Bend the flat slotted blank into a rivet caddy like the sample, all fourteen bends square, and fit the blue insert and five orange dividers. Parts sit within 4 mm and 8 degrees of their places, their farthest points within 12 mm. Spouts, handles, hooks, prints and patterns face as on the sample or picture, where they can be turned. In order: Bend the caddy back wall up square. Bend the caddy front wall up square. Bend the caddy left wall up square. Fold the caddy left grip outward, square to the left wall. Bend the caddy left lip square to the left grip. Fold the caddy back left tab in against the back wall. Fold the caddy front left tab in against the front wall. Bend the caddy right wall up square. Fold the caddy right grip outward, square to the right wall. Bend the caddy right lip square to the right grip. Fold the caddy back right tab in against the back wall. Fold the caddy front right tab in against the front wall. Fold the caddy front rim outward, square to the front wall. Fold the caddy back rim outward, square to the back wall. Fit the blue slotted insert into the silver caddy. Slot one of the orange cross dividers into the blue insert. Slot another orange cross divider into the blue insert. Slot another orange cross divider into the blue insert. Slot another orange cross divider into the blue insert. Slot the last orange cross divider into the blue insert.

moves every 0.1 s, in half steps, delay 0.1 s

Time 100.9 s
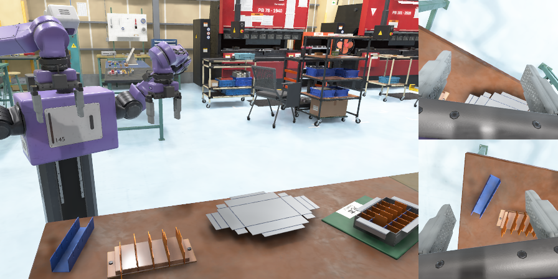C519 R399559465500600500579500562094e317520472 L462575521500600500578500562094e467529605

hold
B500500503
B500500509
B500500520
L501500502 B500500530
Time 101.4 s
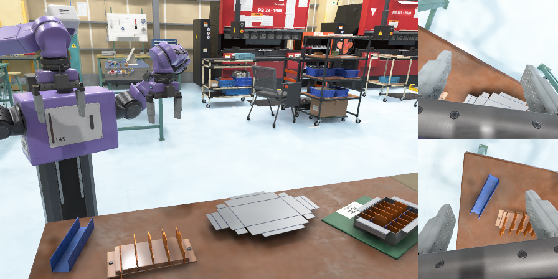C519 R401559466500600500577500564094e319520471 L463575524500600500577500564094e466529608

B500500540
R503500503 L501500504 B500500548
B500500556
B500500563
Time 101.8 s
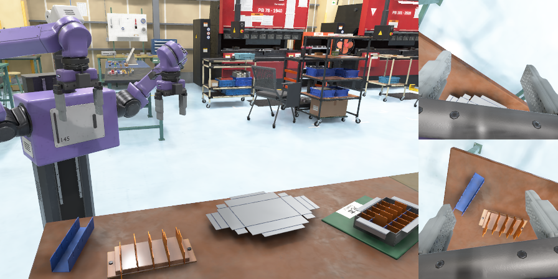C519 R415559473500600500568500574094e333520467 L468575539500600500568500574094e460529622

L501500502 B500500569
B500500574
B500500579
B500500582
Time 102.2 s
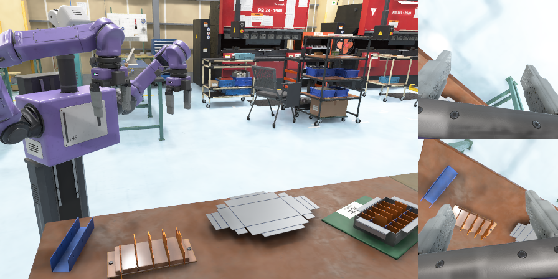C519 R432559486500600500553500585094e349520465 L472575561500600500553500585094e451529638

R501498502 B500500584
B500500584
B500500584
B500500582
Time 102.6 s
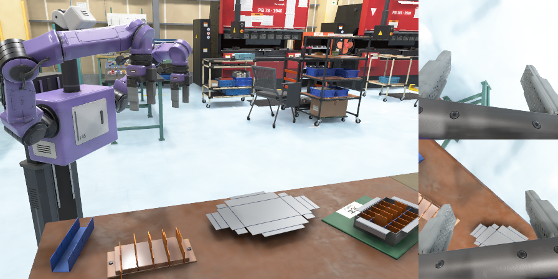C519 R450559508500600500531500595094e375520467 L470575590500600500531500595094e431530659

B500500579
B500500574
R499500498 B500500569
B500500562
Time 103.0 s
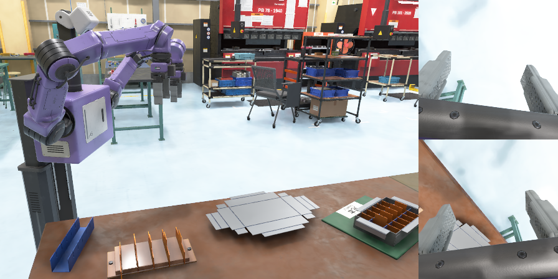C519 R461559531500600500509500600094e398520474 L463575615500600500509500600094e408530675

B500500555
R499500498 B500500547
B500500539
R499500498 B500500530
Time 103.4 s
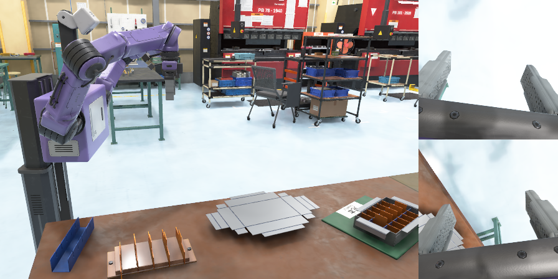C519 R466559549500600500492500600094e415520484 L453575633500600500492500600094e387530683

R499500496 L501500497 B500500520
B500500509
B502500502
B508500499
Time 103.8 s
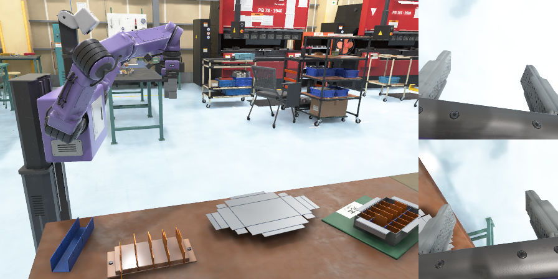C519 R466559553500600500488500599094e418520486 L451575636500600500488500599094e382529684

L501500497 B516500499
B525500499
B532500500
B539500500
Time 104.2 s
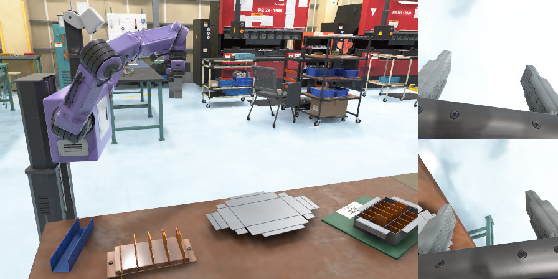C519 R475559554500600500488500599094e427520487 L460574637500600500488500599094e392529685

B545500500
B552500499
B557500499
B562500500
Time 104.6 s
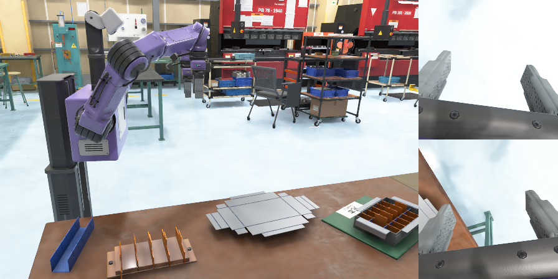C519 R496559556500600500488500599094e448520490 L481574639500600500488500599094e413529687

B566500500
B569500500
B572500499
B573500499
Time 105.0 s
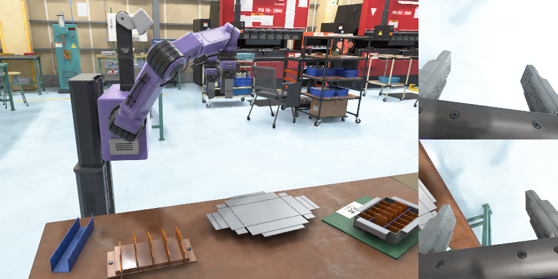C519 R525559559500600500488500599094e477520493 L510575643500600500488500599094e442529691

B574500499
B574500499
B573500500
B571500500
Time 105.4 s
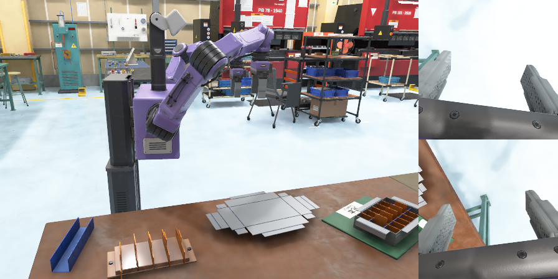C519 R556559563500600500489500599094e507520496 L541575646500600500489500599094e473529694

B569500500
B565500499
B561500499
B556500499
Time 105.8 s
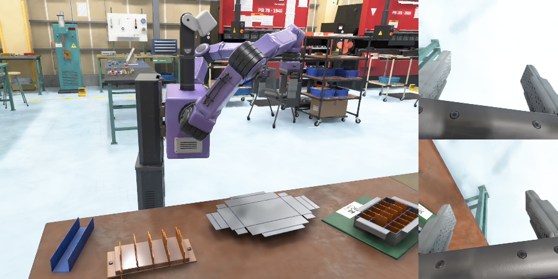C519 R584559566500600500489500599094e535520499 L569575649500600500489500599094e501529697

B550500500
B544500500
B537500500
B530500500
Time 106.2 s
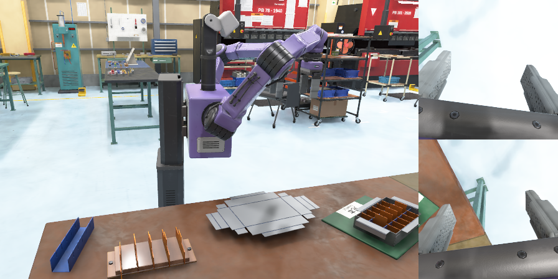C519 R603559568500600500489500599094e554520501 L588575651500600500489500599094e520529699

B522500500
B515500500
hold
B502500497
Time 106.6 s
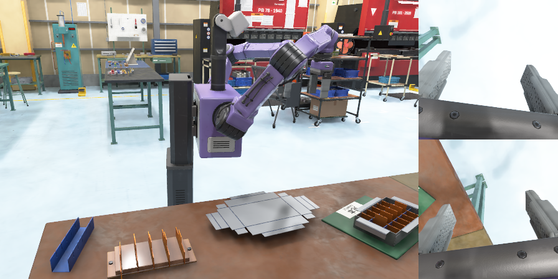C519 R610559568500600500489500599094e560520502 L595575652500600500489500599094e526529700

B500500491
B500500482
B499500473
B500500466
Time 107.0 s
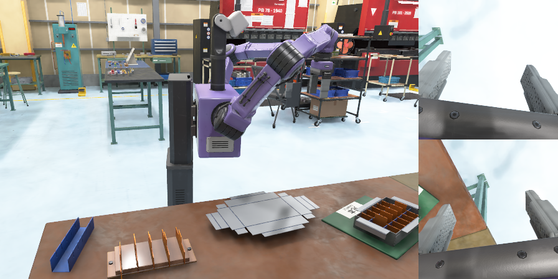C519 R609559565500600500492500600094e558520501 L597575649500600500492500600094e529529699

R499500496 L501498497 B500500459
B500500452
B500500445
L499500498 B500500439
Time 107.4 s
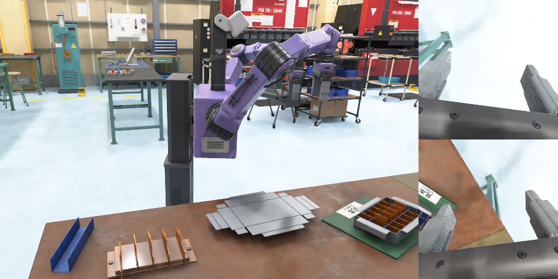C519 R604559548500600500507500600094e544520492 L605574633500600500507500600094e547529693

R501500497 B500500433
L499500498 B500500428
B500500424
R497500499 B500500421
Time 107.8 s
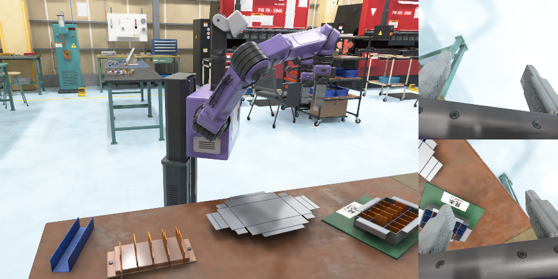C519 R595559527500600500527500596094e524520484 L613575610500600500527500596094e568529680

R497500499 B500500418
B500500416
B500500414
L499500498 B500500413
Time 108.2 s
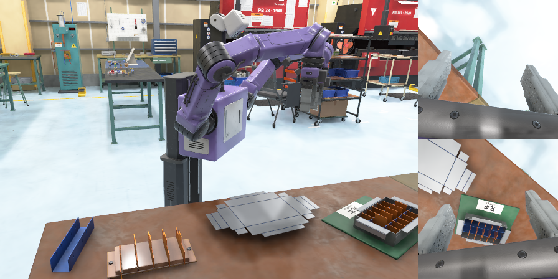C519 R577559505500600500550500587094e499520481 L615575581500600500550500587094e589529660

B500500413
B500500415
B500500417
B500500419
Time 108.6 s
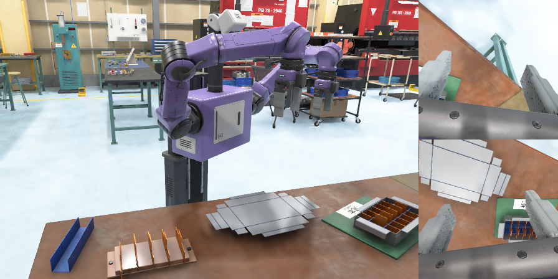C519 R558559490500600500568500574094e479520483 L611575555500600500568500574094e602529641

B500500422
B500500427
L501500502 B500500432
B500500437
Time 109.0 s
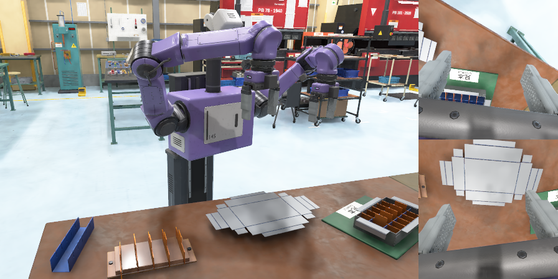C519 R535559479500600500582500557094e456520489 L602575531500600500582500557094e612529616

B500500443
B500500449
B500500456
R503500501 L501500502 B500500464
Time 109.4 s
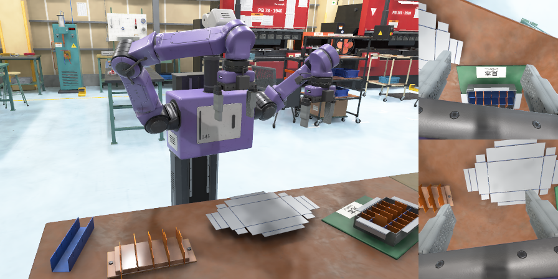C519 R517559474500600500590500543094e440520498 L592575514500600500590500543094e615529596

B500500472
B500500479
L503500501 B500500487
R502498499 L503500501
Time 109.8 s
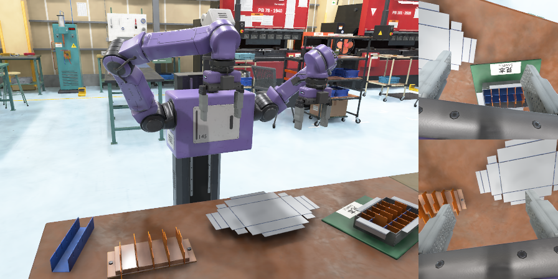C519 R509559473500600500593500535094e433520504 L586575508500600500593500536094e616529586

hold
hold
R501500502 L501500502
hold
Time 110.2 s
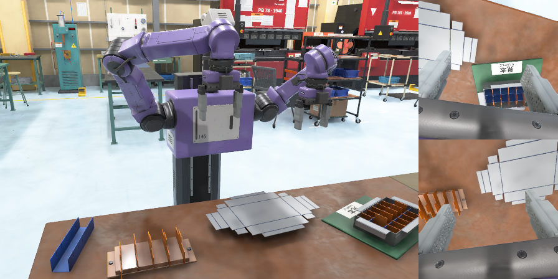C519 R509559473500600500594500535094e432520504 L586575507500600500594500535094e616529585

hold
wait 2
L502500499
L504502492497498499500
L508504482492494496500
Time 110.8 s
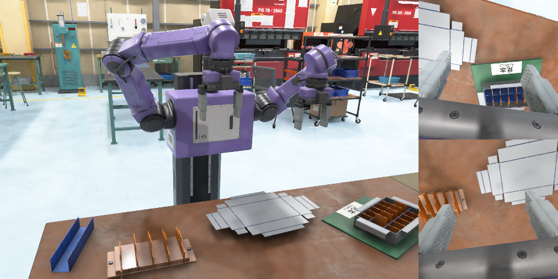C519 R509559473500600500594500535094e432520504 L586575507500600500594500535094e616529585

L516506469487488494500
L523506453480484492500
L532506437475478490500
L538506424466474489500
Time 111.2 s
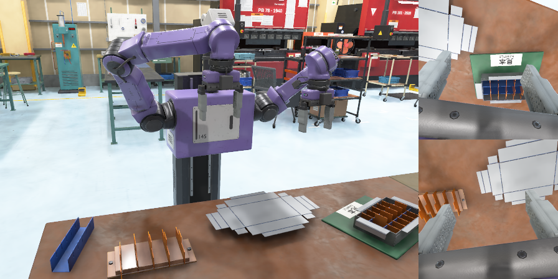C519 R509559473500600500594500535094e432520504 L589576502504600492591500542094e616530584

L544504411460470489500
L546500398454468489500
L548494387446466492500
L547486379439464497500
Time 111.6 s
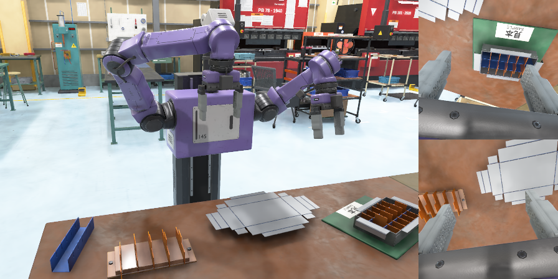C519 R509559473500600500594500535094e432520504 L596576487513595472582506556094e617531582

L545478373433466503500
L541472368429468509500
L534464366424472515500
L523456370423478522500e512528474
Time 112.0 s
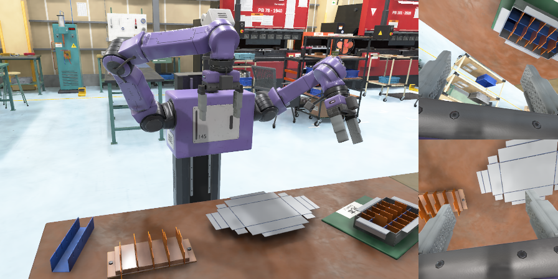C519 R509559473500600500594500535094e432520504 L605572462521576438568534565094e619536576

L510450375421486529500e512528474
L494448385423496534500e512530474
L478450397426506542500e514534474
L462456414432516548500e514538474
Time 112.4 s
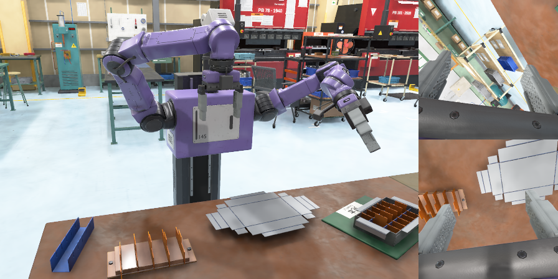C519 R509559473500600500594500535094e432520504 L606565444516550415556566549094e621539572

L449464429440526552500e515540476
L434474447451536554500e513540476
L423488464462546554500e512542474
L413502483474556552500
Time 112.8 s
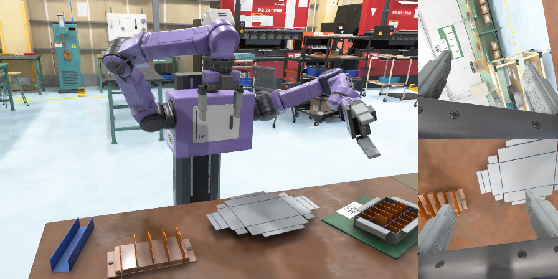C519 R509559473500600500594500535094e432520504 L595559432488518402534593512094e623547567

L409520501487564545500e510546475
L411534518498568537500e508546476
L418550532508568523500e506544476
L430566541516568509500e504542475
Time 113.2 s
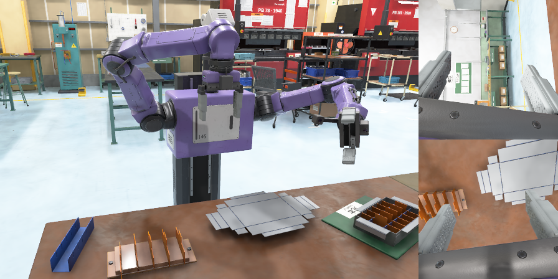C519 R509559473500600500594500535094e432520504 L582562432455506411515599500094e624552563

L447578547519564495500e501540474
L467590548524558483500e499538475
L486600550526552471500e497534475
L507606549528544464500e497534475
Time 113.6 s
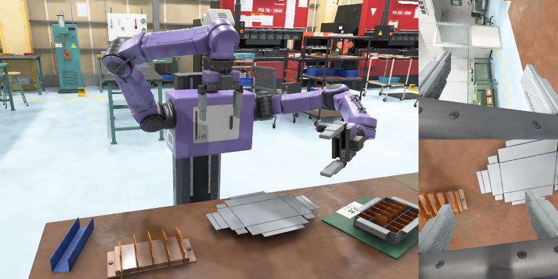C519 R509559473500600500594500535094e432520504 L573578441425520437521598506094e624560558

L523608547528538460500e496530476
L538606541528530460500e494526479
L548600538528524460500e493520481
L553592536527520463500e494522483
